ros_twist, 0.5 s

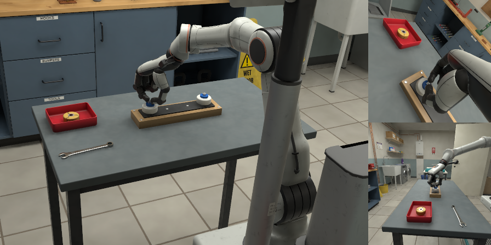R 687 129 69, -1 0 -100, 86 51 -1, 0, tips 25 52 154, 26 81 156, 9 63 95, -14 59 85, -31 57 77. Camera -654 622 791, 79 -37 -49, -39 -92 6

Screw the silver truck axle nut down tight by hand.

twist: {linear: {x: -0.004, y: -0.001, z: -0.001}, angular: {x: 0.01, y: 0.00, z: -0.86}}
gripper: {position: 0.000}
thumb: {thumb_x: 0.000, thumb_y: 0.000, thumb_z: 0.000}
index: {index_x: 0.000, index_y: 0.000, index_z: 0.000}
middle: {middle_x: 0.000, middle_y: 0.000, middle_z: 0.000}
ring: {ring_x: 0.000, ring_y: 0.000, ring_z: 0.000}
little: {little_x: 0.000, little_y: 0.000, little_z: 0.000}
